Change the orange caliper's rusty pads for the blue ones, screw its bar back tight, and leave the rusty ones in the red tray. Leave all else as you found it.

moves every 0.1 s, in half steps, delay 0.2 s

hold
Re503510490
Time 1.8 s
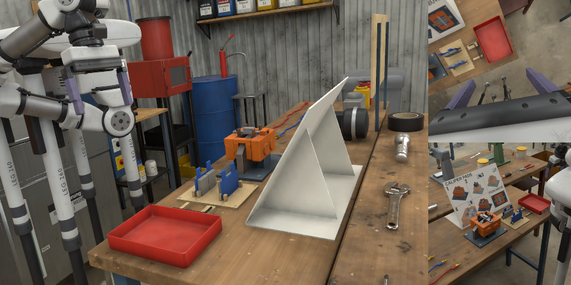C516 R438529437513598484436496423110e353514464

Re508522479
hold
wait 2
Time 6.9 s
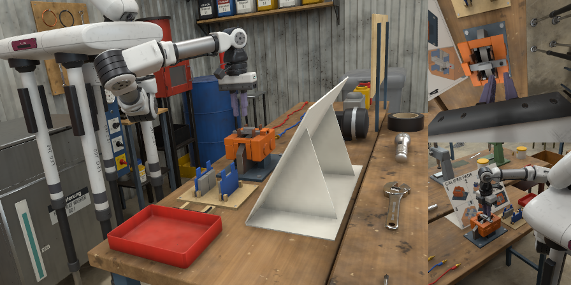C516 R515558522500600500410500544018e433510484

R483532487500536500500
R481538485500546502500
R485534489500544502500
R492530495500528500500
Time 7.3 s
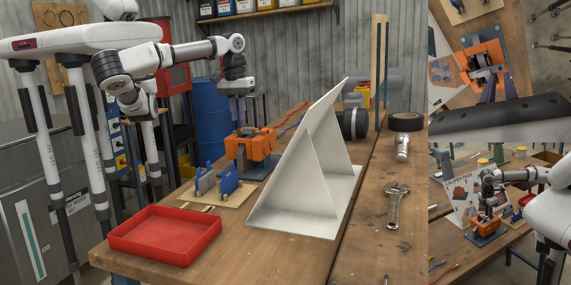C516 R512564520499600500421500561018e430509484

R496526498500514500500
R500516500
R500506500
R500500500
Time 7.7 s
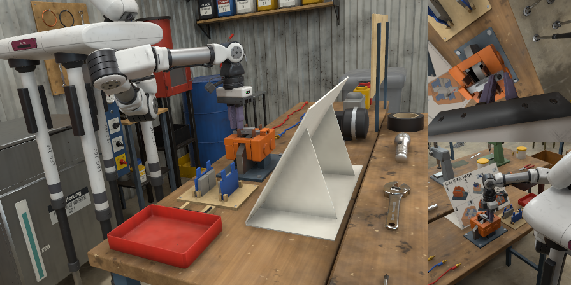C516 R511569520499600500430499572018e428509484

hold
hold
hold
R500500500500500500482
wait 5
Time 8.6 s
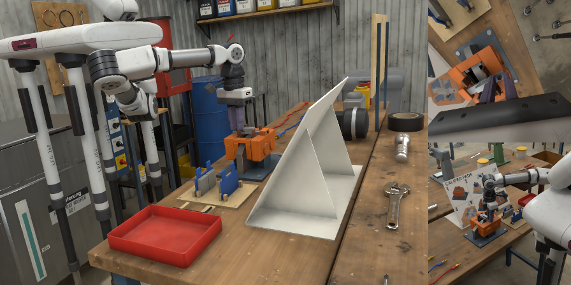C516 R511569520499600500430499572014e428509484

hold
hold
R500500500500474500500e503520490
R500500500500426500500
R500500500500390500500
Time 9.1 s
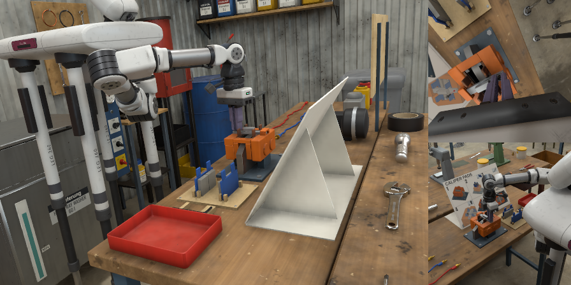C516 R511569520499600500429499571008e428511484

R500500500500376500500
R500500500500374500500
R500500498500374500500e515560481
R500500500500376502500e509528491
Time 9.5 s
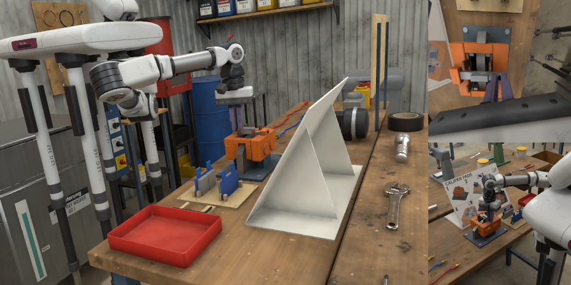C516 R511569520499600499400499502008e431521480

R500500498500376502500e504512496
R500500500500374500500e496498500
R500500498500374500500e498506498
R498500500500374500500e496492502
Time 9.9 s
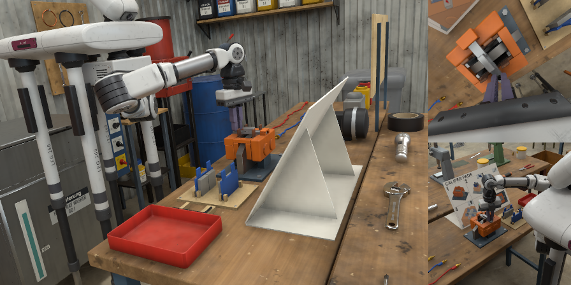C516 R511569520499600500436499423008e432525479

R500500498500374502500e500504498
R500500498500376502500e502494502
R500500498500376500500e500508498
R500500500500374500500e496496500
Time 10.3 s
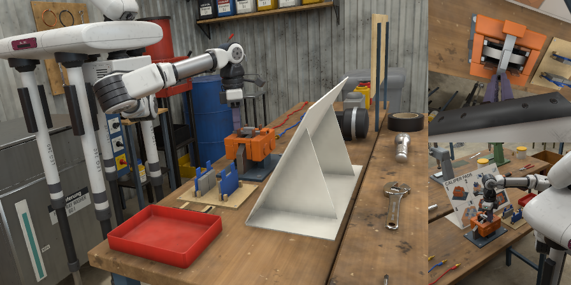C516 R511569520499600500520500402008e433525479

R500500500500374500500e502506498
R500500500500374500500e498494502
R500500498500374500500e498496502
R500500498500374500500e498496502
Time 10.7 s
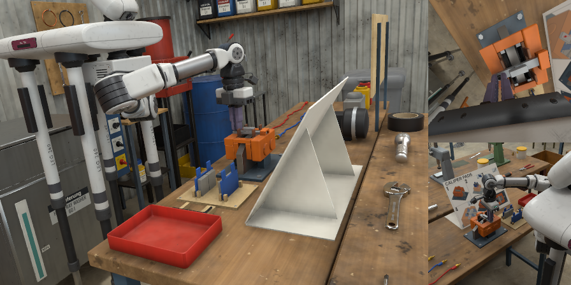C516 R511569520499600500589500454008e432525478

R500500498500376502500e504500500
R500500500500376502500e502498500
R500500500500374500500e498504498
R498500500500374500500e500502500
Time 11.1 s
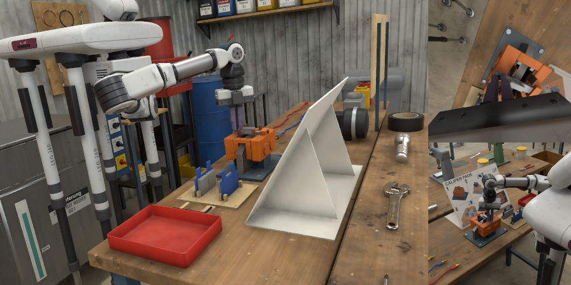C516 R511569520499600500592501540008e432525479

R498500500500374500500e498494502
R498500498500374502500e500498500
R498500498500374502500
R498500498500402500500
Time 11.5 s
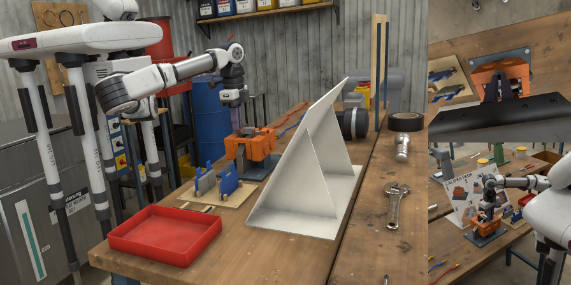C516 R511569520500600500526500597008e432525479

R498500498500450500500
hold
hold
R500500500500500500500
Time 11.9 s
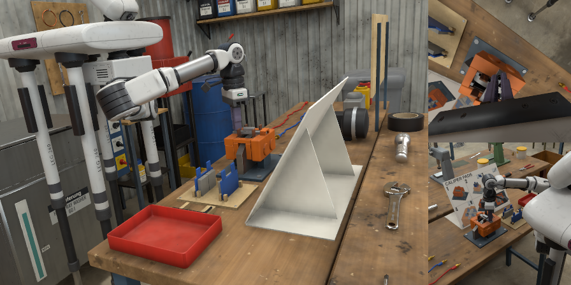C516 R511569520500600500471500596008e434530477

hold
hold
hold
R500500500500500500510
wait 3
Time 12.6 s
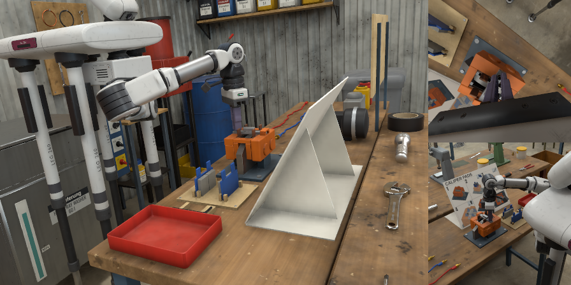C516 R511569520500600500470500595013e434530477

R500500500500504500500
R498500498498540502500
R498500498498588502500
R500500498500618500500
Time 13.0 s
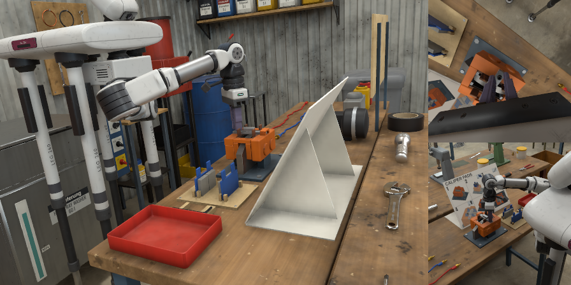C516 R511569520499600500480500598018e434529478

R500500500500624498500e481448515
R500500500500624498500
R500500500500626500500e487456515
R500500500500626500500e495480508
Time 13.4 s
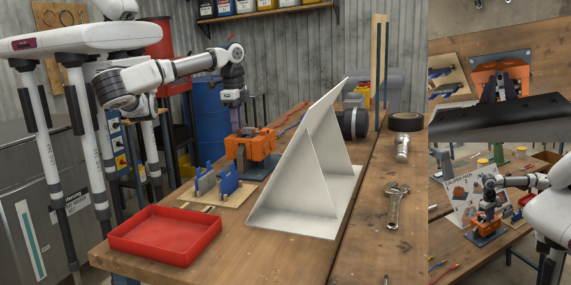C516 R511569519499600499561501579018e430518481

R500500500500624500500e500500500
R500500500500624498500e498500500
R500500500500626498500e500506498
R500500500500626500500e500500500
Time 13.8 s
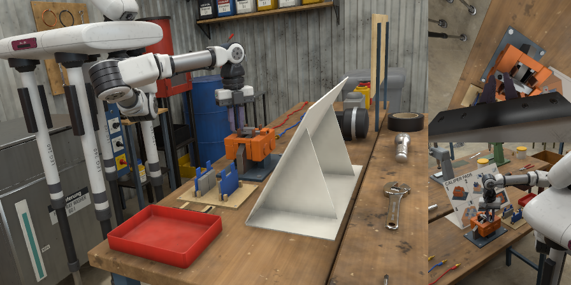C516 R511569519499600500600501502018e430516481

R500500500500624500500e502502500
R500500500498624500500e498502498
R500500500498626498500e498500500
R500500500500626498500e500506498
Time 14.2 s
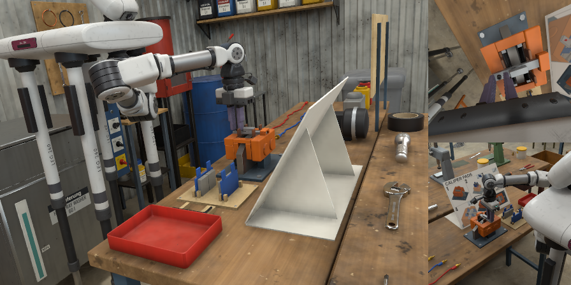C516 R511569519499600500565501424018e430516481

R500500500500626500500e500496502
R500500500500624500500e502500500
R500500500500624500500e500500500
R500500500500626498500e502502500
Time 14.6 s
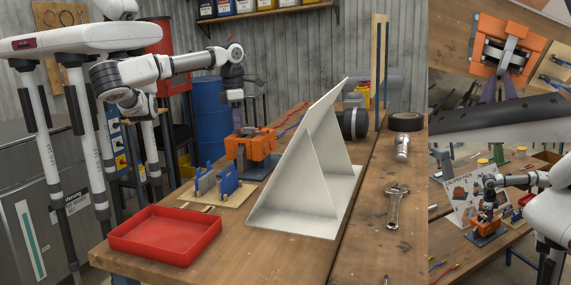C516 R511569519499600500481499402018e430516481

R500500500500626500500e502504498
R500500500500626500500e500494502
R500500500500624500500e500496502
R500500500498624500500e498490504
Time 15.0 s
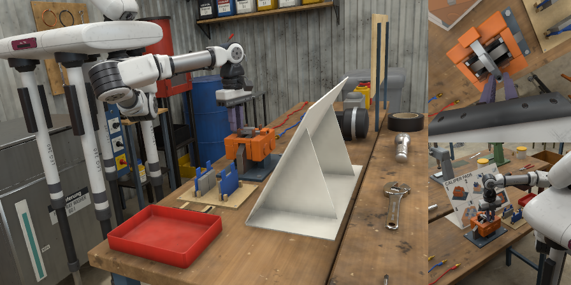C516 R511569519499600500412499453018e430516481

R500500500500626500500e502502500
R500500500500626500500e498490504
R500500500500622500500
R500500500500586500500
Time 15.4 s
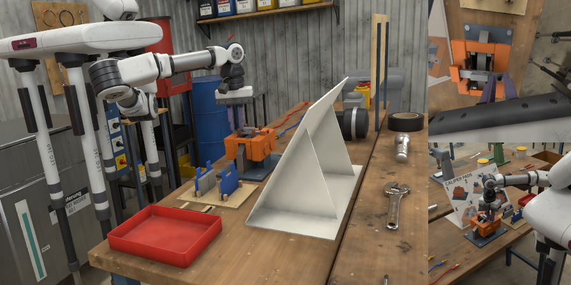C516 R511569519499600500408499539018e429515482

hold
R500500500500508500500
hold
hold
